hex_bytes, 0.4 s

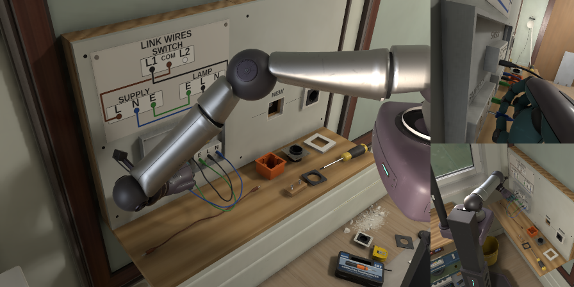R -100 687 809, -2 81 58, 79 -35 51, 0, tips 18 36 106, 21 54 108, 6 45 63, -10 44 55, -22 42 51. Base. Camera 802, 0 57 82, 100 0 0

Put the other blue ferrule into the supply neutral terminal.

8357EB7E58087B8810FFF800800800800800800800800800800800800800800800800800800
